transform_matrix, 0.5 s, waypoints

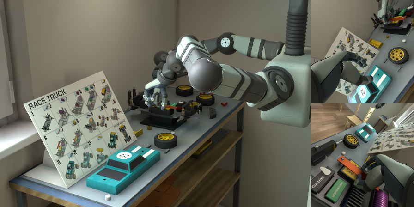R 576 -10 95, -21 -7 -98, 4 100 -8, 7, tips 14 24 91, 15 51 91, 5 38 53, -8 36 47. L 444 261 211, 0 0 -100, -98 18 0, 41, tips 12 -13 104, 20 -66 105, 5 -66 105, -9 -33 55. Base. Camera -308 1563 772, 47 -81 -35, -87 -50 -1
right matrix: -0.977 0.037 -0.209 0.576 0.053 0.996 -0.072 -0.010 0.205 -0.082 -0.975 0.095; gripper: 0.007; thumb: 0.014 0.024 0.091; index: 0.015 0.051 0.091; middle: 0.005 0.038 0.053; ring: -0.008 0.036 0.047
left matrix: -0.181 -0.984 0.001 0.444 -0.984 0.181 0.004 0.261 -0.004 0.000 -1.000 0.211; gripper: 0.041; thumb: 0.012 -0.013 0.104; index: 0.020 -0.066 0.105; middle: 0.005 -0.066 0.105; ring: -0.009 -0.033 0.055
base: 0.000 0.000 0.000

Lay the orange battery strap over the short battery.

right matrix: -0.977 0.038 -0.209 0.576 0.054 0.996 -0.072 -0.011 0.205 -0.082 -0.975 0.093; gripper: 0.000; thumb: 0.015 0.028 0.090; index: 0.015 0.048 0.091
left thumb: 0.012 -0.013 0.105; ring: -0.009 -0.034 0.055
